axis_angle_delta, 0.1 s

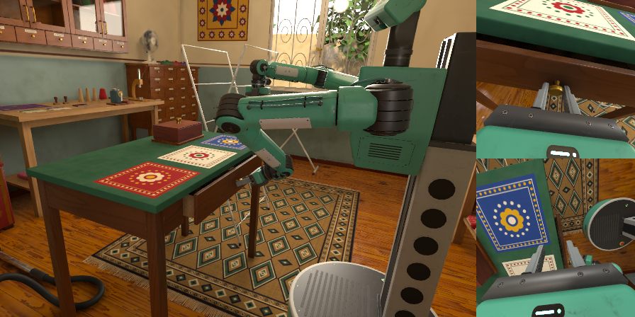R 591 -266 962, 0 -1 -100, -100 2 0, 45. L 549 -5 696, 86 -1 -50, -1 -100 0, 30. Base. Camera 117 1035 1148, 38 -88 -29, -91 -41 4

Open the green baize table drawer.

right position: -0.1 0.0 0.0; rotation: 0.23 -0.97 0.12 0.1
left position: -2.7 -0.2 0.0; rotation: 0.07 0.79 -0.61 0.6; gripper: 0.0
base: 0.0 0.0 0.0
